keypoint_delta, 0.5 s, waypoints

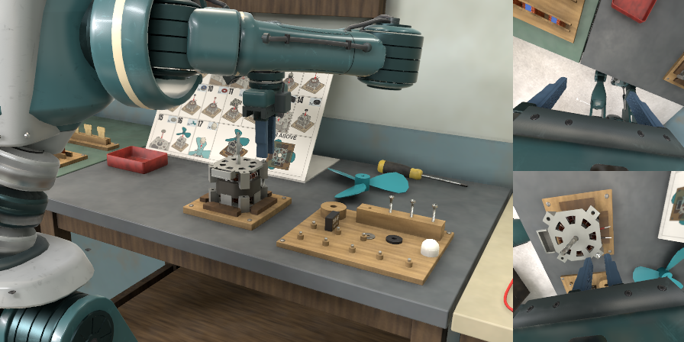R 21 315 1070, 1 100 -1, 41 0 91, 22. L -416 190 1143, 0 100 0, 94 0 -35, 110. Base. Camera 435, 0 32 95, 100 -1 0

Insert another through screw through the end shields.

R600477448528500499471500503 L500500500 B500500500
